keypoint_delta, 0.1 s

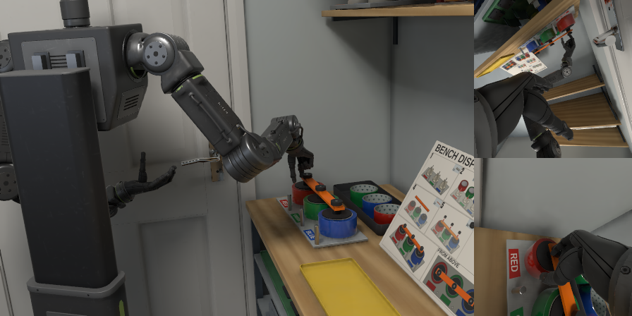R 154 503 1561, 0 100 0, 53 0 85, 25, tips 12 12 105, 13 63 105, 5 36 62, -8 34 55, -18 32 50. L -256 402 1472, 46 -88 16, -88 -41 25, 81, tips 13 10 103, 18 -89 104, 3 -90 105, -11 -90 102, -24 -88 86. Base. Camera 607, -2 27 96, 100 7 0

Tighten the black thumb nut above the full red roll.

R501500510498499495503499503t500500500i499510501m500500500r500500500l500500499 L500500500500500501500500501t500500500 B500500500
